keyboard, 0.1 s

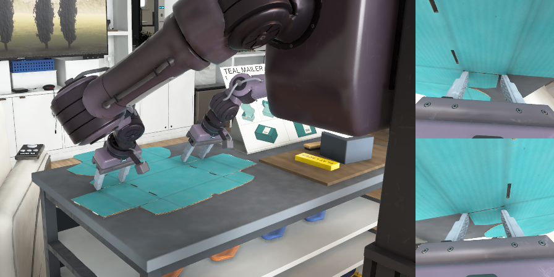R -33 444 1383, -42 83 38, -74 -7 -66, 60. L -244 444 1156, -31 84 44, -75 8 -66, 60. Base. Camera 462, 1 27 96, 100 -2 0

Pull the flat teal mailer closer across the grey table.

R> d9 s16 L> d5 s12
